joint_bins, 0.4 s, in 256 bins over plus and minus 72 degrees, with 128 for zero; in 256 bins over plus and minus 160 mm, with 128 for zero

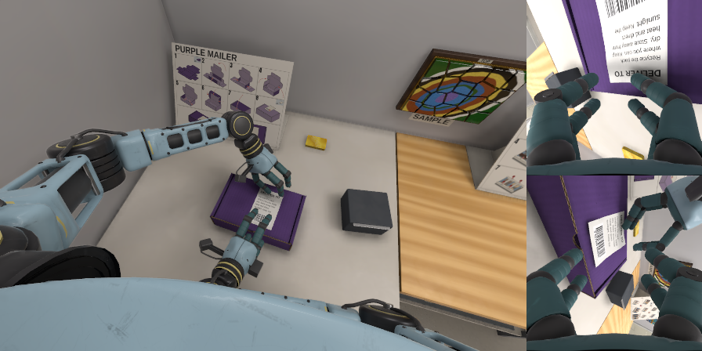R joints 13 -3 -94 94 -47 -108 94, 294 74 947, 85 -18 -50, 49 -10 87, 71, tips 19 -44 131, 19 43 131, -19 43 131, -19 -44 131. L joints 52 34 -76 81 98 -66 -78, 437 51 922, -22 -56 -80, 30 74 -60, 36, tips 18 26 131, 19 -26 131, -19 -26 131, -19 26 131. Torso joints 831. Base. Head 13 59. Camera 117 17 1516, 50 12 -86, 23 -97 0

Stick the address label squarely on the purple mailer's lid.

116 154 125 153 106 132 125 164 128 128 128 128 128 128 128 128 128 128 128 128 133 135 125 145 118 129 150 125 128 130 128 128 127 128 128 127 128 128 129 128 128 128 128 128 128 128
